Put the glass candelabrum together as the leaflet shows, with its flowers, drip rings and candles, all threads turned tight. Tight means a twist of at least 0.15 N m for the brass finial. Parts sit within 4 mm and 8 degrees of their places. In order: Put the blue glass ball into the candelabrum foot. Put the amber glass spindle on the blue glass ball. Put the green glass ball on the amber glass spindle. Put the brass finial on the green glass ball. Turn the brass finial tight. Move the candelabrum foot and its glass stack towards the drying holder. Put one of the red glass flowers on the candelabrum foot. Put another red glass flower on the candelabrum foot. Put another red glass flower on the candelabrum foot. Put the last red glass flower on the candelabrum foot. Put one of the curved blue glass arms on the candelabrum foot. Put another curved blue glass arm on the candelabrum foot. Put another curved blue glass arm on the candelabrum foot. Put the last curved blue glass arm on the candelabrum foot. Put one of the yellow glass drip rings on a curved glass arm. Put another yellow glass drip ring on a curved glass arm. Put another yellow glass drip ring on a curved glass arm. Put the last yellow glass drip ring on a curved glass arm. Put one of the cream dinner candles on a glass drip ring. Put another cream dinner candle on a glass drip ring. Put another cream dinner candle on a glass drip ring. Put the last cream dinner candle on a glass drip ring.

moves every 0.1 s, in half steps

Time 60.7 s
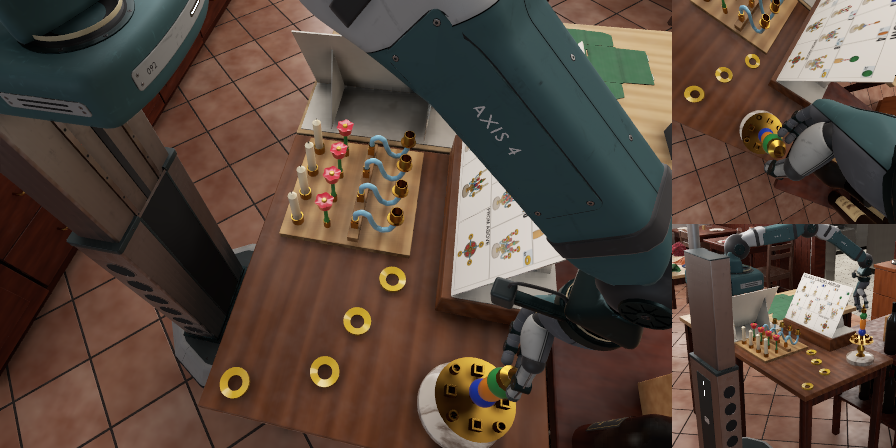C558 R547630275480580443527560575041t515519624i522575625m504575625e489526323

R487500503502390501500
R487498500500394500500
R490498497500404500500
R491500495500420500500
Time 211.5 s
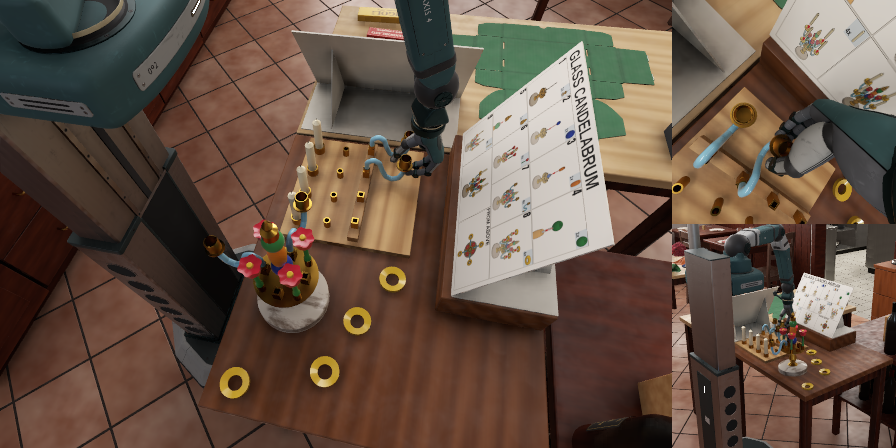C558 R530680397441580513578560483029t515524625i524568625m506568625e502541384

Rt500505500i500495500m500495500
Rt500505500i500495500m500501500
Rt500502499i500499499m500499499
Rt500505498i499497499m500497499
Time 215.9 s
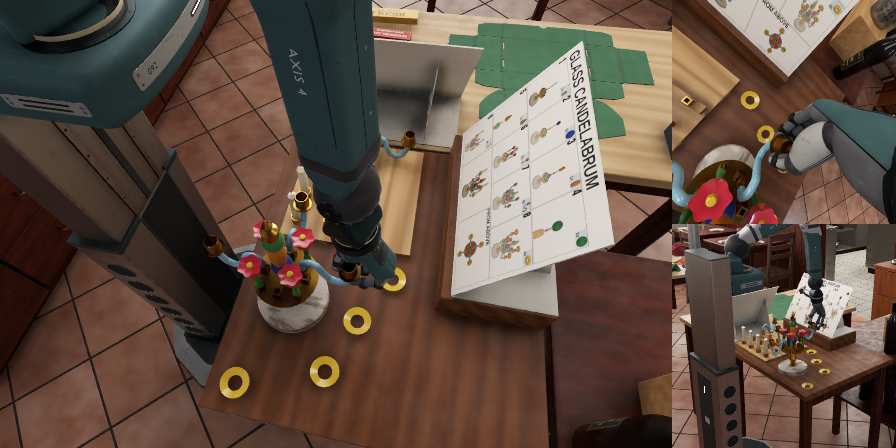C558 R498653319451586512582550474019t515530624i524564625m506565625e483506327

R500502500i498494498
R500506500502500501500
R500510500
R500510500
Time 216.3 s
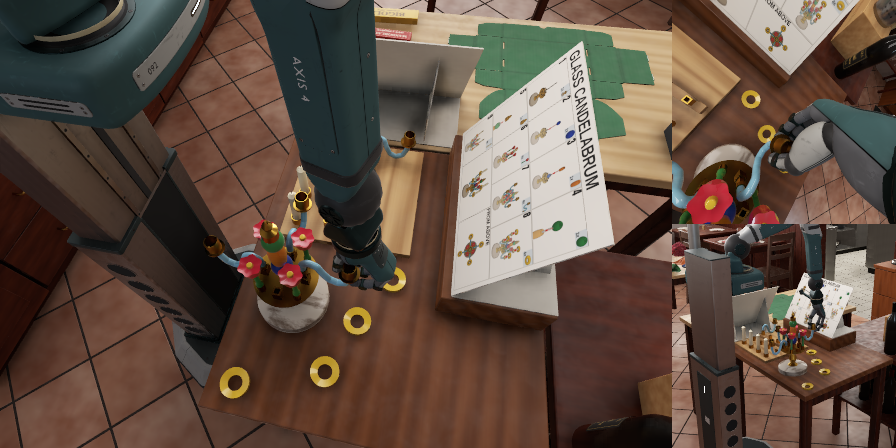C558 R498654319450586512582551474019t515530624i524564625m506565625e484508326

R500510500500500500500
R500510500
R500506500
hold
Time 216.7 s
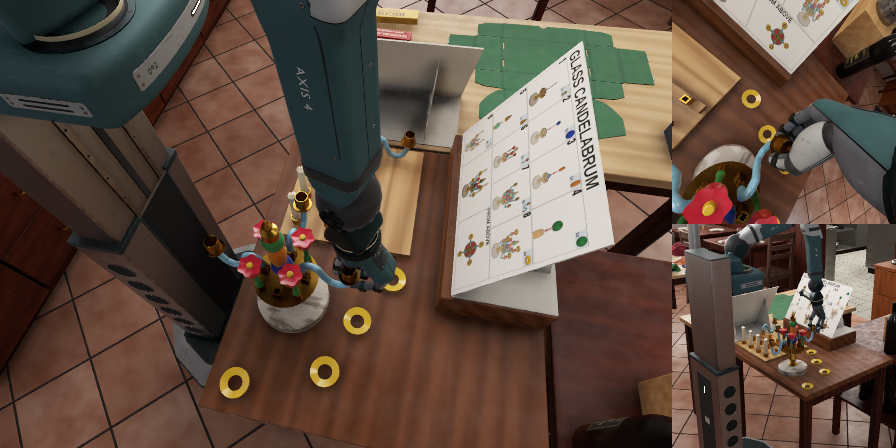C558 R498656319451586512582551474019t515530624i524564625m506565625e484510326

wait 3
R500500500t500504499i500496499m500496499
Rt500503499i500497499m500497499
Rt500502500
Rt500502500i499498499m500498499
R499504502t500502500
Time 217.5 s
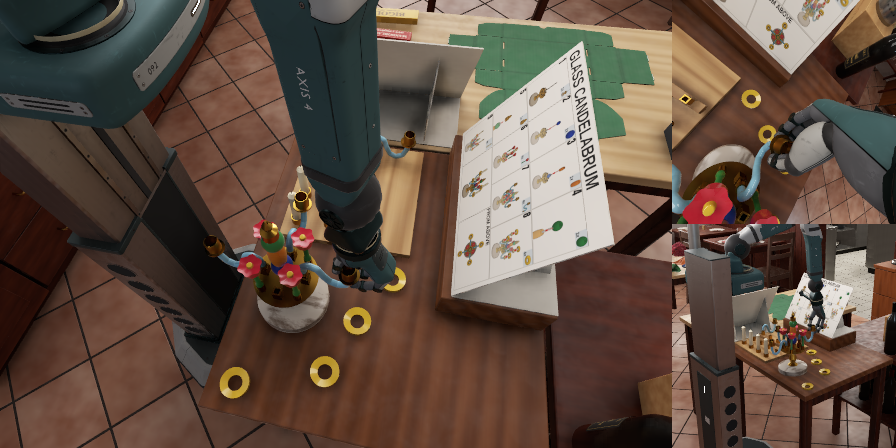C558 R498656319451586512582551474020t515529624i524564625m506565625e484510326

R500508503t500502500i499499500
R502510501i500499500m500499500
R500512500t500501500
R499514502
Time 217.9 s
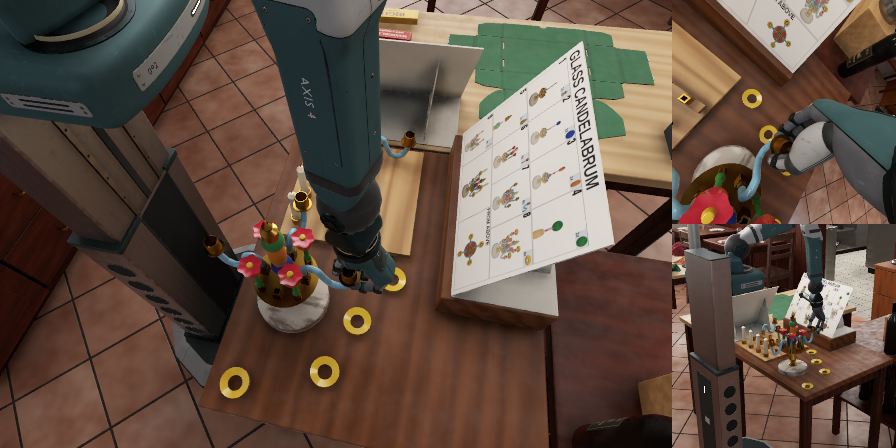C558 R498659320450586512582551474021t515528624i524564625m506565625e485512326

R500512500
R500506500
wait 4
Ri500499500m500499500
Rt500499500i500499500m500499500
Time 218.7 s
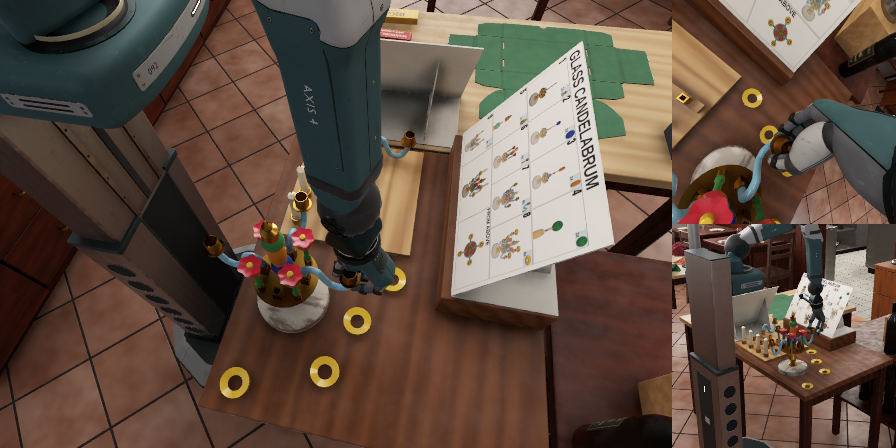C558 R498660320451586512582551474021t515528624i524564625m506565625e486513325

Rt500498500i500502500m500502500
R500502500t500495500i500505500m500504500
Rt500490500i500512500m500511500
R500500500t500487500i500517500m500517499
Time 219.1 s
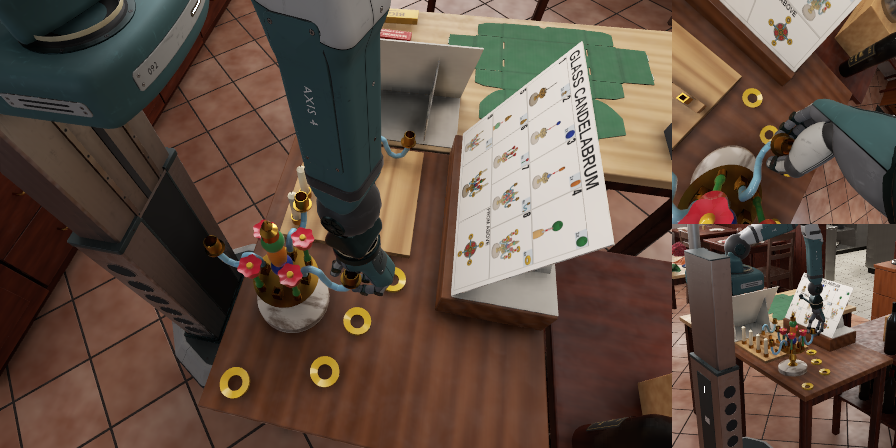C558 R498660320450586512582551474032t515523625i524570625m506571626e486513325

Ri500512500m500511500
Ri500505500m500504500
hold
Ri500499500
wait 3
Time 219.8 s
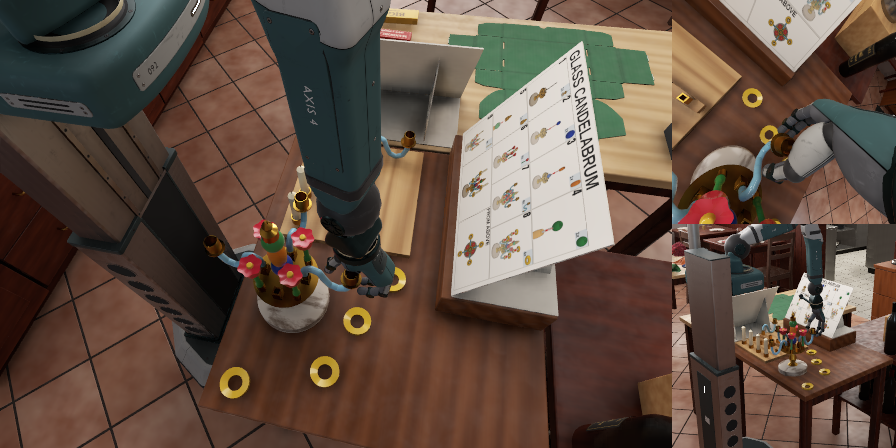C558 R498660320450586512582551474052t515513624i524581625m506581625e486513325

R506482499
R511464499500498500500t500499500i500501500m501501500
R514452509500494500500
R514454524500490500500
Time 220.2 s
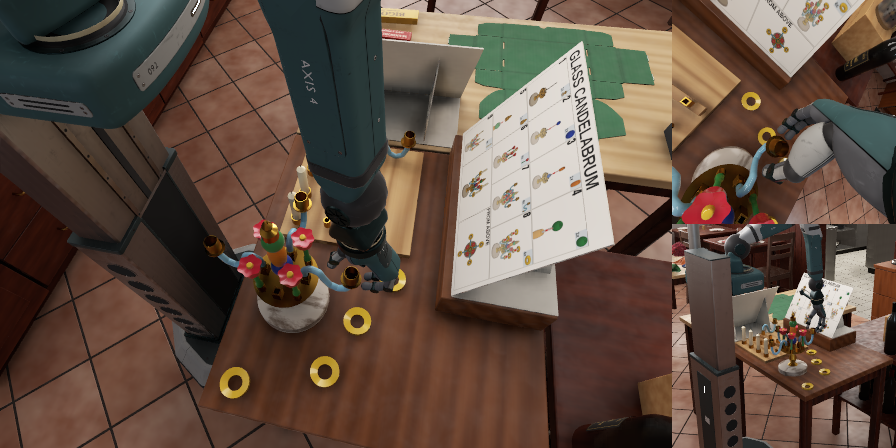C558 R500654320450586511583551475053t515513624i524581625m507581625e484508328

R524472553500484500500
R534496578500476500500
R540510593502472501500
R541514598502472501500
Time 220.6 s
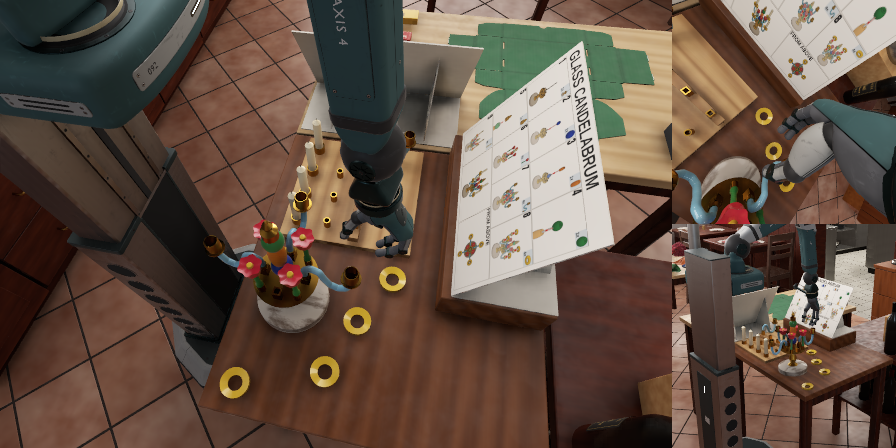C558 R506651334449586503585551489054t515512624i524581625m507582625e489505340

R539514597502482501500
R539516597503494503500
R539518597505504504500
R539518597505510504500
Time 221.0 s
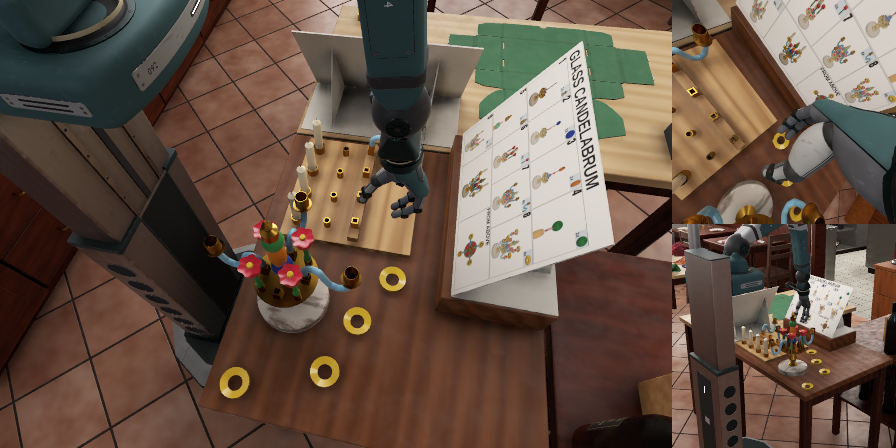C558 R514654355447585501585553497054t515512624i524581625m507582625e495509355

R538518596503516505500
R538516596503520505500
R535516596502520504500
R533518598502520504500
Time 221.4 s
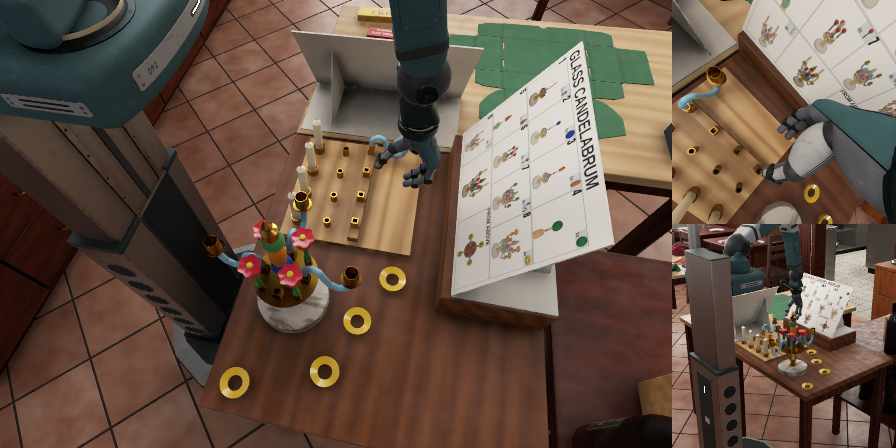C558 R522658376444582510581557487054t515512624i524581625m507582625e498515370

R532518596501518506500
R532518596501516506500
R532518596500510503500
R529518597499504502500
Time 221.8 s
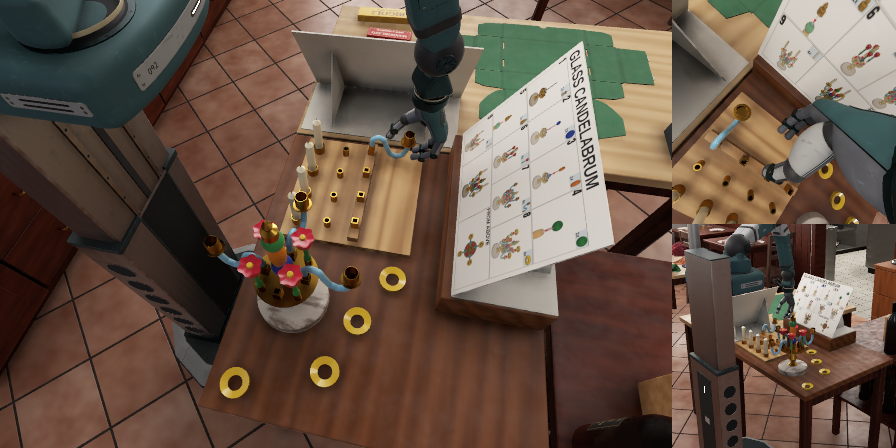C558 R529662397442580516577560478054t515512624i524581625m507582625e499523384

R524518587500496500500
R518520572500490500500
R512520549500490500500
R507516526501494498500
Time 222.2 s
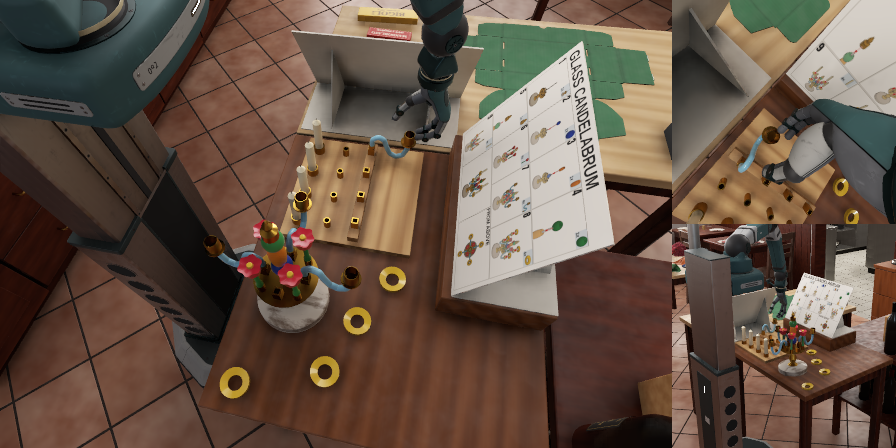C558 R533666413441579513577561482054t515512624i524581625m507582625e498531394

R504508511
hold
hold
R501500498500500500500
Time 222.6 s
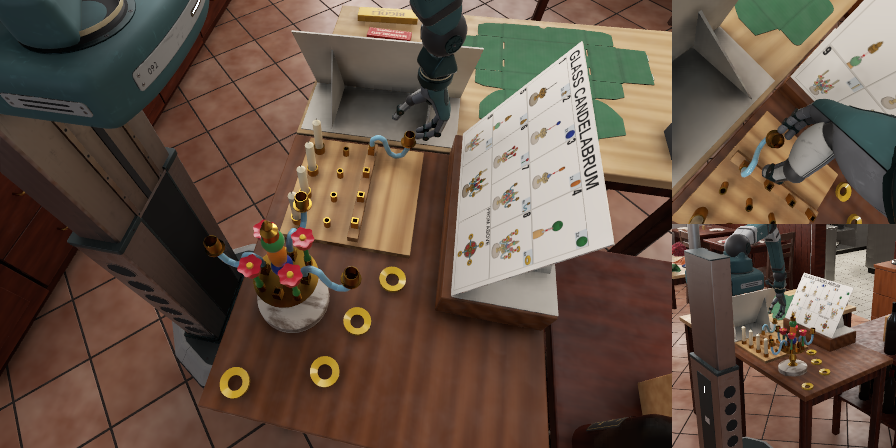C558 R534667415441580513578560483054t515512624i524581625m507582625e498532394

hold
hold
hold
R504520498
R511542496
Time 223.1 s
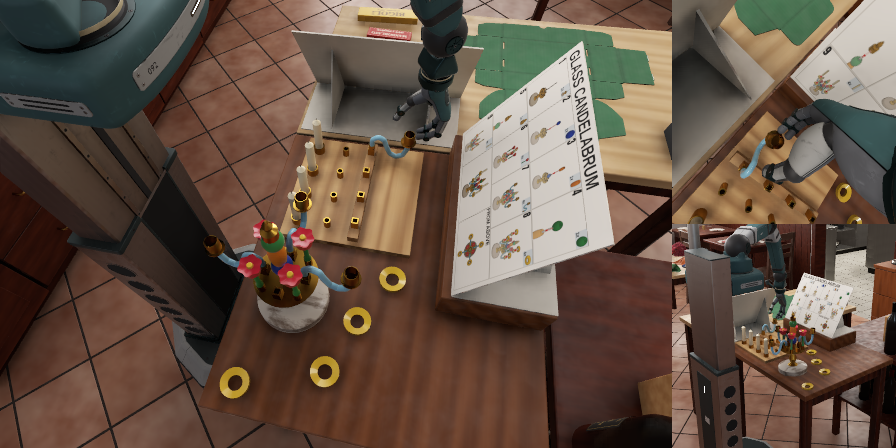C558 R534669414441580513578560483054t515512624i524581625m507582625e499534394

R507550498
R500544500
R493534502
R490524502
